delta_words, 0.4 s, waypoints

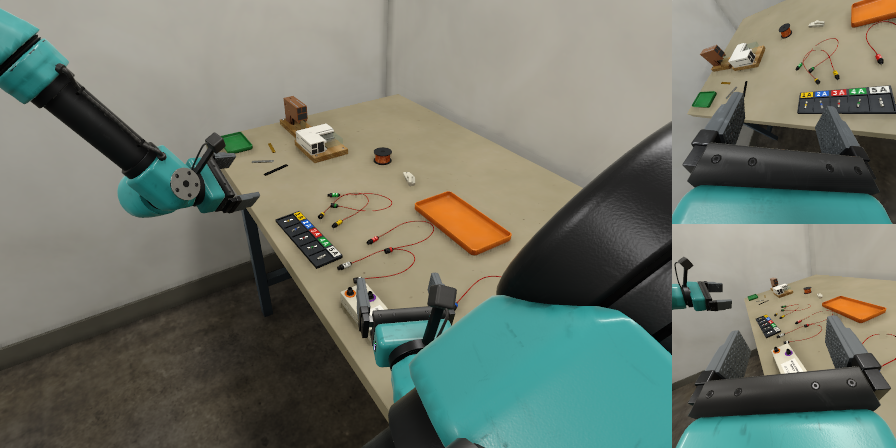R 71 441 442, -10 -10 99, 99 4 11, 94. L -213 439 761, 61 33 72, 51 53 -67, 89. Camera 600, -2 59 81, 100 4 0

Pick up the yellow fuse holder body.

R left 9 down 7 away 112 tipaway 16 ccw 25 tipright 11 close 43 L right 87 down 47 away 20 tipnear 14 ccw 7 tipright 3 close 58
